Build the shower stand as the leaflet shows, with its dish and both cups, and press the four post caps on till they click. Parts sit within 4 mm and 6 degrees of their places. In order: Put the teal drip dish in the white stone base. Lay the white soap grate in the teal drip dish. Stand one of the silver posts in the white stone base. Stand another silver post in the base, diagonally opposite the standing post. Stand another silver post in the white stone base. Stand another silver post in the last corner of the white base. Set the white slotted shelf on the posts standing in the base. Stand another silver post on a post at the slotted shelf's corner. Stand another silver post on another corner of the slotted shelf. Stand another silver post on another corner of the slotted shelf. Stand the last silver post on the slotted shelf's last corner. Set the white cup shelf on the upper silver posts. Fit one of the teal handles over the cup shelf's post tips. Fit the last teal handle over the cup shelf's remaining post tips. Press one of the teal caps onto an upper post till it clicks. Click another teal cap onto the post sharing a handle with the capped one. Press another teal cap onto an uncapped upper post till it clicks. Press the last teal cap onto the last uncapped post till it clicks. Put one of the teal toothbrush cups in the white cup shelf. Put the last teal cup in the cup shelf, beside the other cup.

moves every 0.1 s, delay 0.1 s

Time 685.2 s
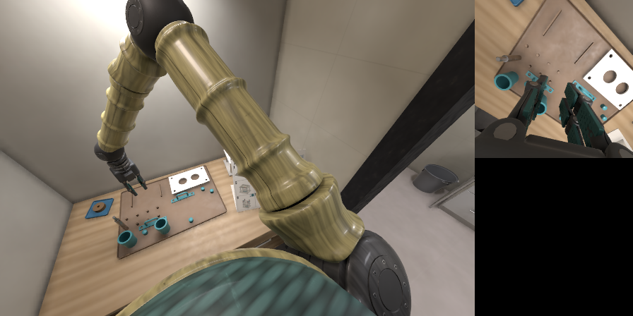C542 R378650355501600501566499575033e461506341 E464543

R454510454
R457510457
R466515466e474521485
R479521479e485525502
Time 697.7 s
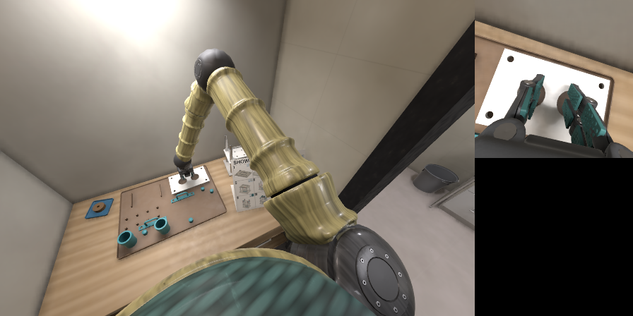C542 R419689415482591538590499543044e484531373 E464543

hold
hold
R500505501
R500510502501500500500
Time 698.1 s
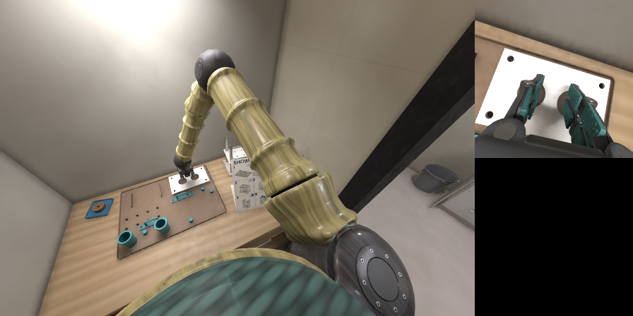C542 R419689415482591538590499543044e484532373 E464543

R500512501
R500510501
R500506500
hold
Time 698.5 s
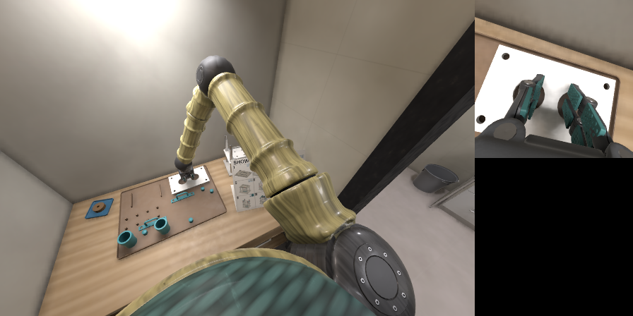C542 R419694416482590539590499543044e484536375 E464543

hold
R500500500500500500467
hold
hold
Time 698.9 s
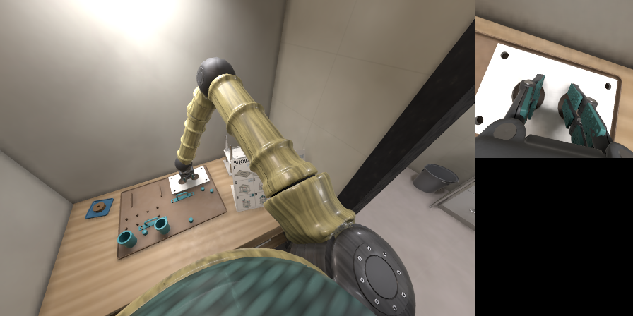C542 R419694416482590539590499543036e484536375 E464543

hold
hold
hold
R500489499
R500477499
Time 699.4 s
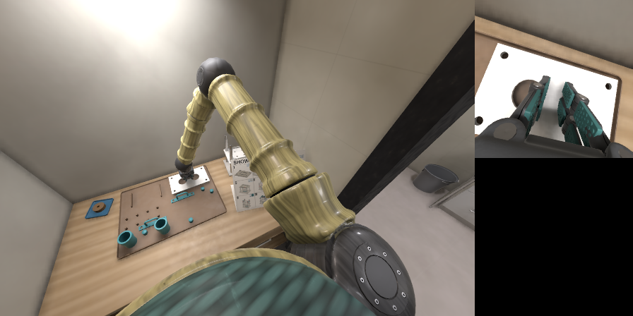C542 R419694416482590539590499543025e484535374 E464543

R500459500
R500445499
R499434499
R499430499
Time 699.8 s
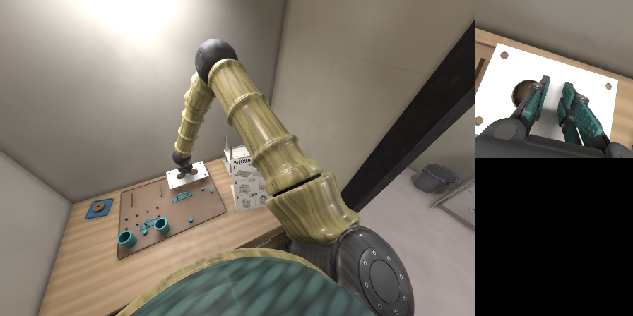C542 R419675416482590539590499543025e486516367 E464543

R502429501e527450482
R508431504e543458491
R522438510e555465498
R536446516e563471501
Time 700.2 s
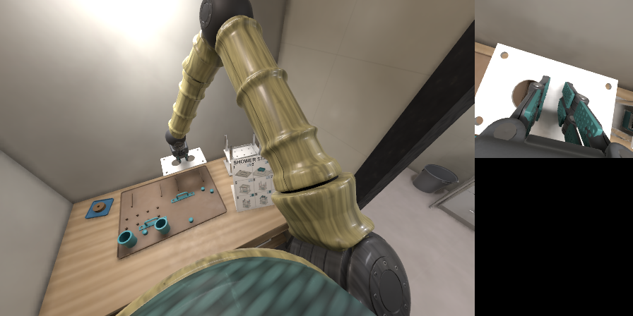C542 R421645417483590539590499543025e503497362 E464543

R550462521500501500500e563481504
R559476525500503500500e561488506
R563487527500504500500e558494506
R563491528500503500500e556498505
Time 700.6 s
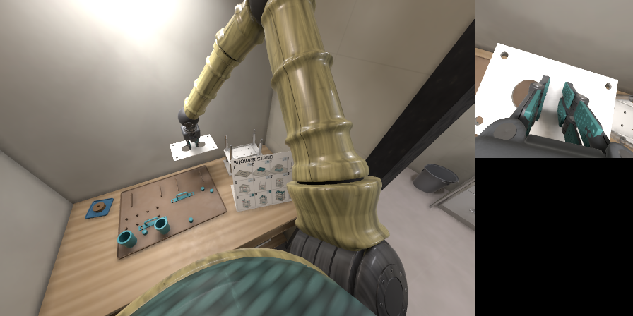C542 R444631426483590540591499541025e529491363 E464543

R564493527500503500500e556501503
R564491527500504500500e556503502
R565491527500504499500e557505500
R563492527500504499500e556507499
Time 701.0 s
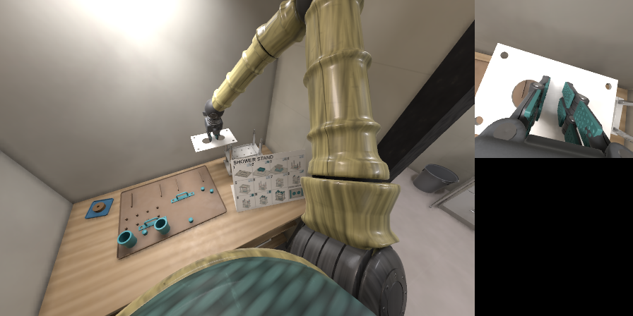C542 R472627438485590540593499536025e554492364 E464543

R559493526e553510498
R553492523500502500500e547510496
R545494519e540510496
R536498515e530510498
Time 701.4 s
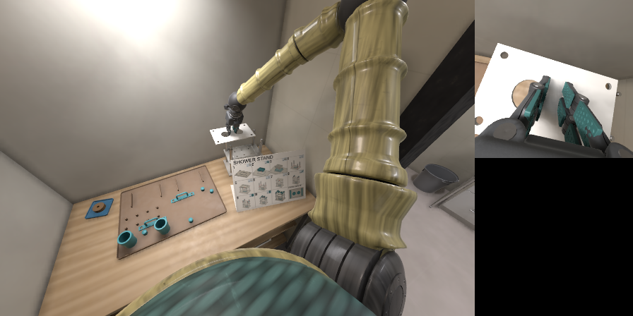C542 R497624449486591540594500533025e575497362 E464543

R526506512500501499500e518510501
R517515508e507510504
R509520504e498508506
R503518500e493505507
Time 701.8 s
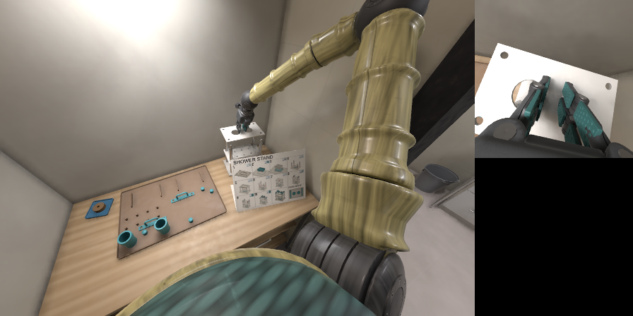C542 R507629454487591540595499532025e580501364 E464543

R500509499e495502504
R499502498e498501501
hold
hold
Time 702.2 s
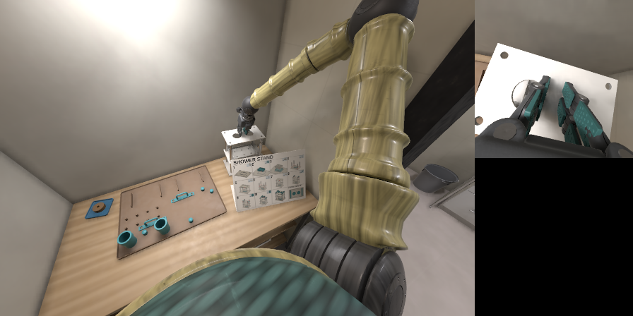C542 R508633454487591540595499532025e579502365 E464543

R500499500
R501501500
R501503500501500500500
R502504500501501500500
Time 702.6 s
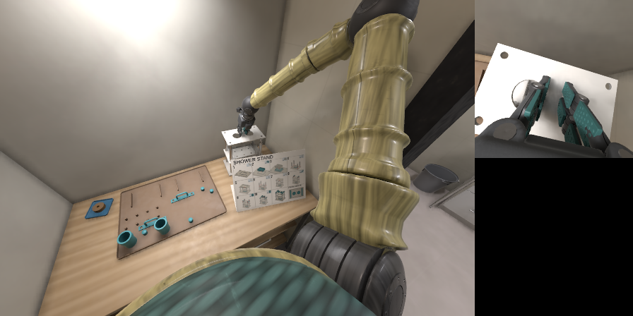C542 R508633454487591540595499532025e578502365 E464543

R501504499
R500504499
R499504499
R499504499
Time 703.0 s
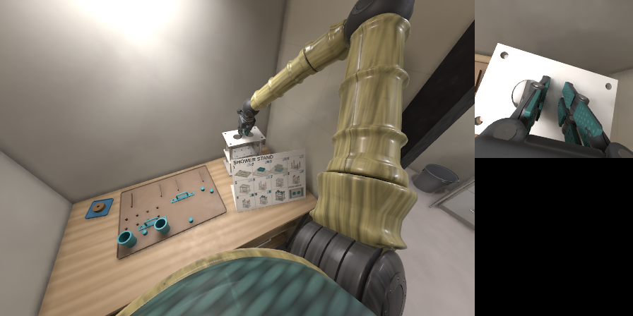C542 R509636454488590541595499532025e576502366 E464543

R500505499
R500505499
R500504499
R499504499e501504503
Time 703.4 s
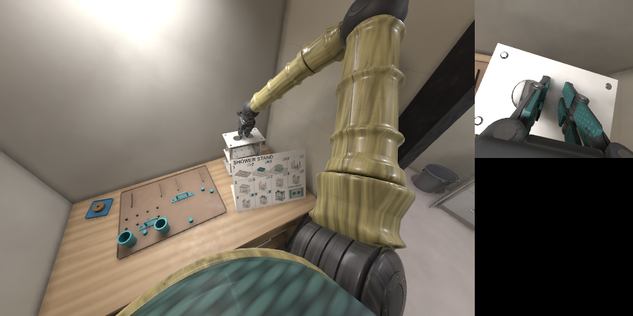C542 R509638454488590541595499532025e575503367 E464543

R499504499e501504503
R500505499e498502502
R500505499
R499504499
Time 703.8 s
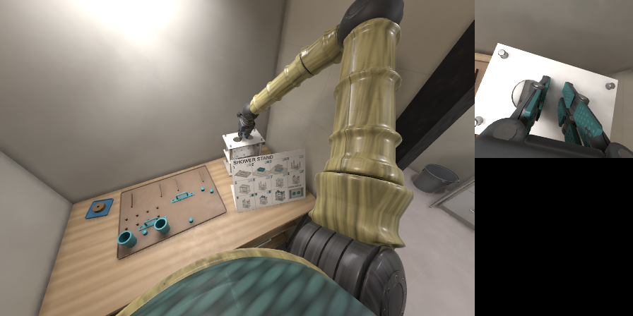C542 R509641454488590541595499532025e574504368 E464543

R499504499
R500504499
R500504499
R500504499
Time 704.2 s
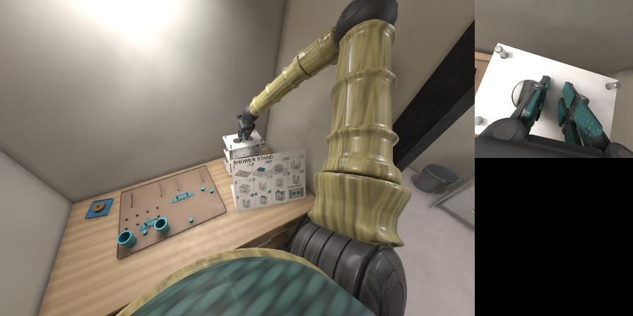C542 R509643454488590541595499532025e573505369 E464543

R500505499
R500499499
R500499500
hold
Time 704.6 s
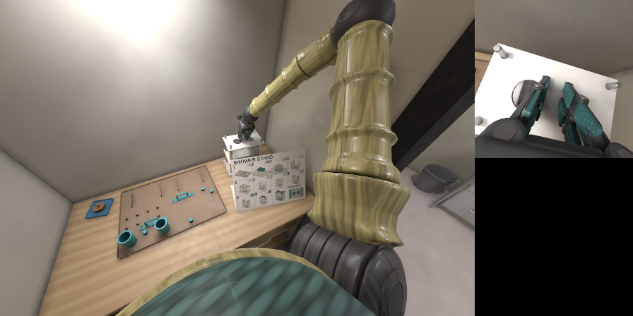C542 R509643454488590541595499532025e572505369 E464543

hold
hold
hold
R500499499500500500519
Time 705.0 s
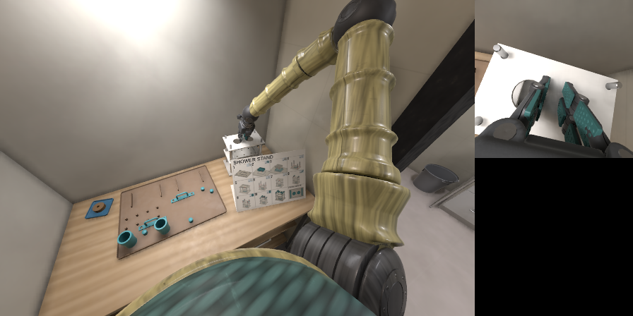C542 R509644454488590541595499532025e572505369 E464543

hold
hold
R499500500
R499500500
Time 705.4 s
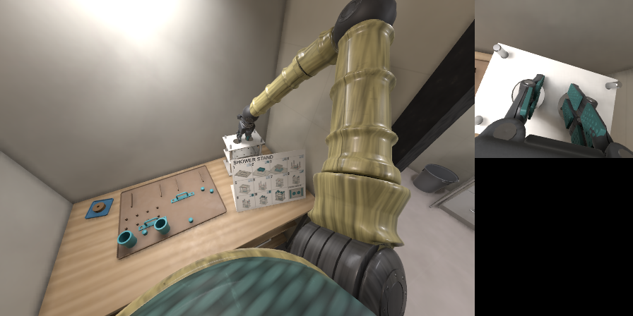C542 R509644454488590541595499532044e572505369 E464543

R499494500
R500483499
R495468497e514489488
R488455493500500500484e515484484
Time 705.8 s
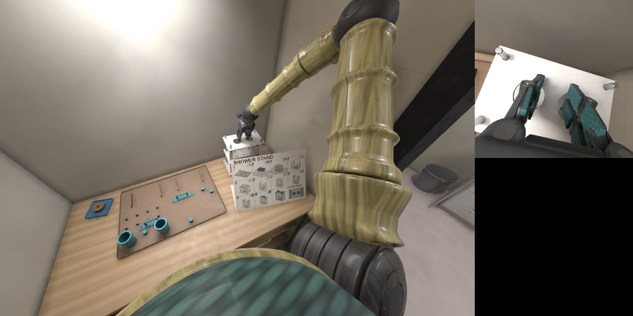C542 R509639454488590541595499532044e576502366 E464543

R472462485499495500500e506488489
R453484476497487498500e494499501
R441505470495479497500e488512513
R439515468494474496500e487521519
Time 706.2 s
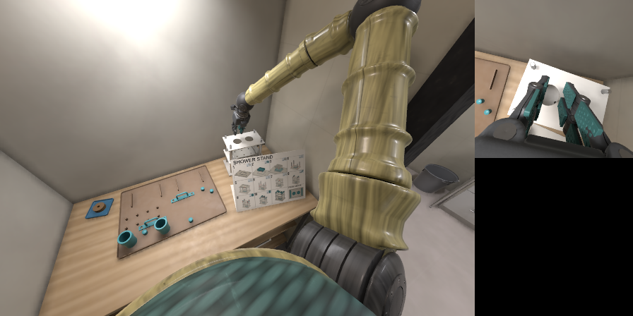C542 R494627447484592537590498544028e574501366 E464543

R442519466494470495500e487527522
R444519463494467495500e484531524
R445518462494464494500e478529523
R447519461494463493500e470527521
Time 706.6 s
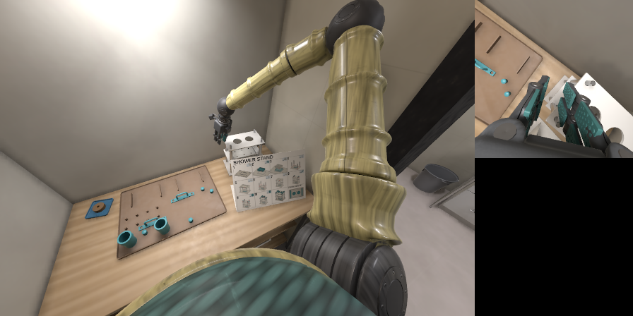C542 R468636432479596519561498579028e565512375 E464543

R450520460495464492500e463523518
R452519458497464491500e457519515
R452518455499464491500e450514511
R452519454500465492500e445511507
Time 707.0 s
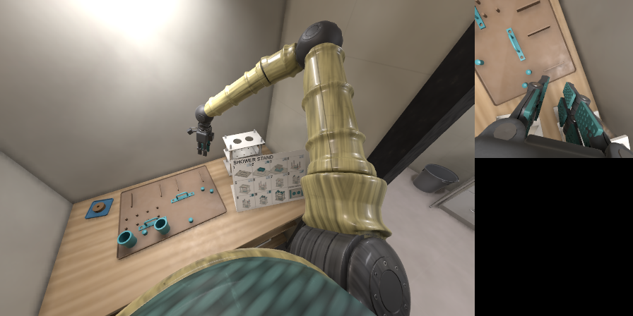C542 R447644414487599503511498599028e547519381 E464543

R453520451500467492500e442509503
R455519451501471493500e442508499
R461522455501478495500e446508497
R470526463501487497500e455510497
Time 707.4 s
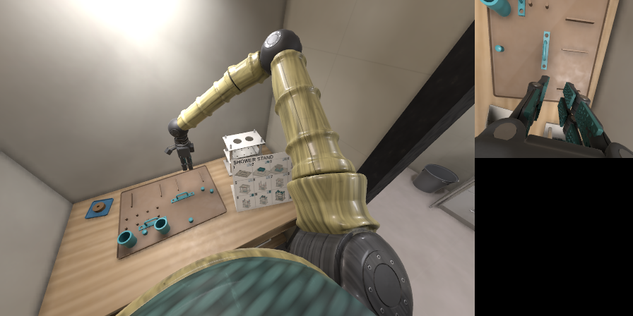C542 R427652393498600500465499594028e522523382 E464543

R479528474501494499500e465512498
R486529483e475515500
R491530489
R495530493
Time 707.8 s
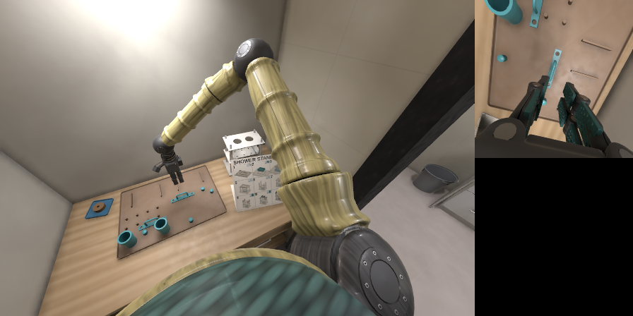C542 R418665383501600501457499590028e509529382 E464543

R497531495
R498531498e489520504
R499529499
R500525500
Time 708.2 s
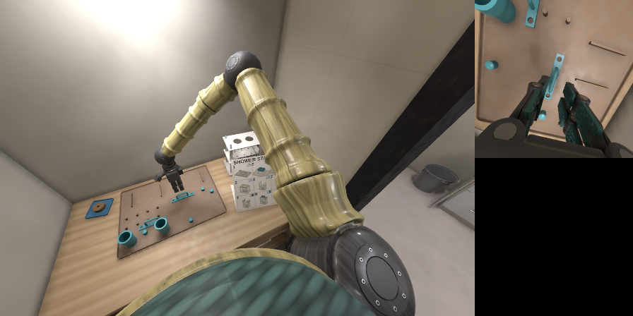C542 R417679382501600501457499590028e503537383 E464543

R500516500
R500506499
hold
hold
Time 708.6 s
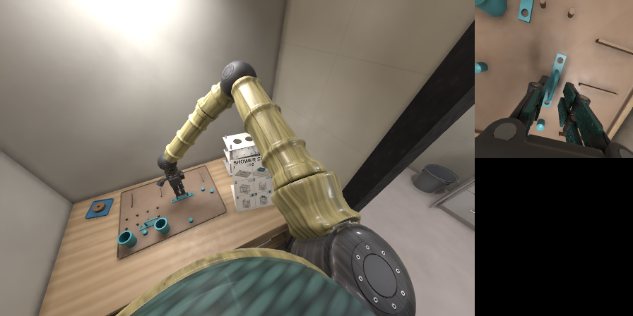C542 R417685381500600501457499590028e501540383 E464543

hold
hold
R501509500499500500500
R501518500
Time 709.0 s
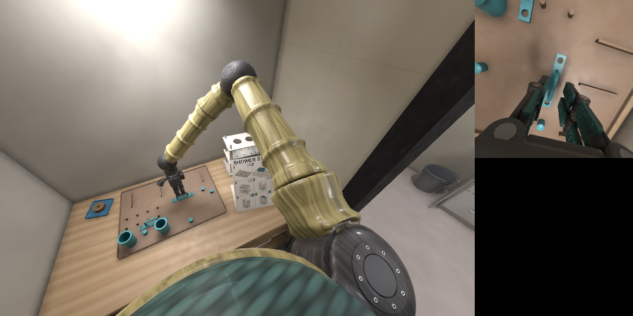C542 R417686382500600501457500590028e501541383 E464543

R501523500
R500521500e495515502
R500512499
hold
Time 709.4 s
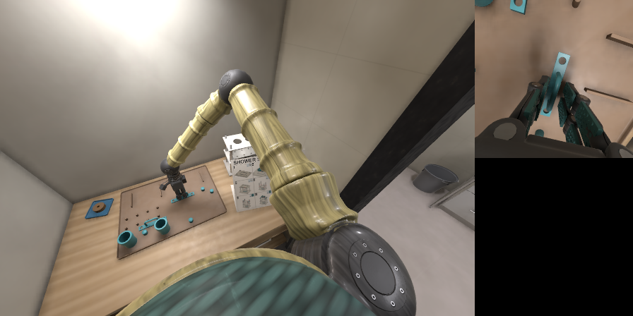C542 R417694382500600500457500590028e499547384 E464543

hold
R500499500500500500472
hold
hold
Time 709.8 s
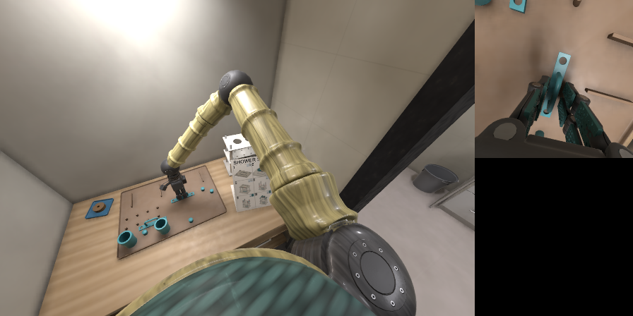C542 R417694382500600500457500590012e499547384 E464543

hold
hold
hold
R499490500
R499478500
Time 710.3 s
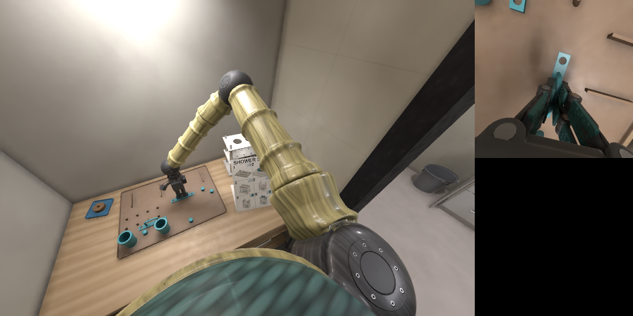C542 R417694382500600500457500590007e499546384 E464543

R500461500e514475498
R500447499e520467497
R500437499e523463495
R500432500e525461493
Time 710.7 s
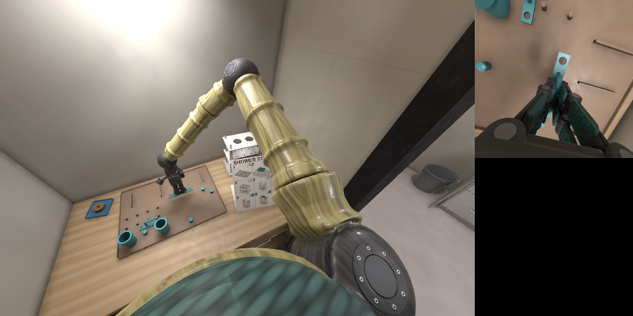C542 R417675382500600501457499590007e506532382 E464543

R502431502e527462492
R506432504e531465492
R518437513500501499500e539470494
R531446522500504499500e548476496
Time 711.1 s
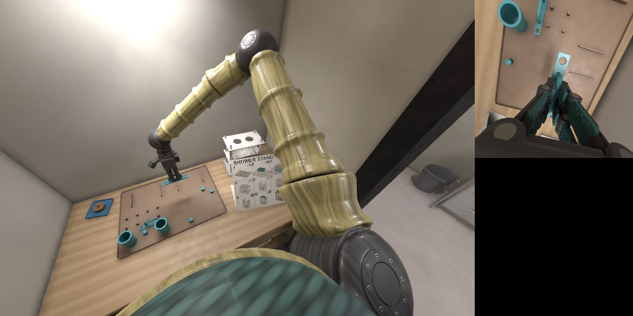C542 R419646383500600501457499590007e521516379 E464543

R544463530499511500500e552483497
R552477536499519499500e553488497
R556487538499524499500e551492497
R557491539500526499500e548494496
